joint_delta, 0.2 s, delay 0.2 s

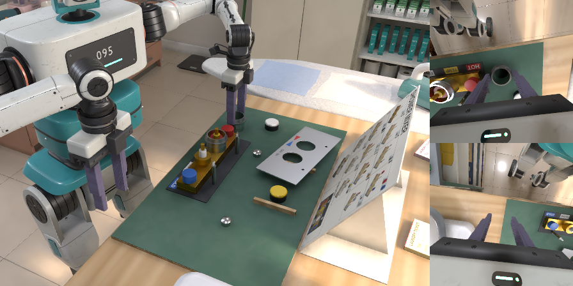R joints 101 52 -84 120 -76 100 -122, 374 -204 173, 0 0 -100, -21 98 0, 56. L joints 103 93 -107 136 87 -88 55, 285 360 59, 0 0 -100, -20 98 0, 66. Torso joints 390. Base. Camera 944 -594 762, -50 65 -57, 79 62 0

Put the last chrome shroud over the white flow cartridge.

L500501501500501500499478 B500500500
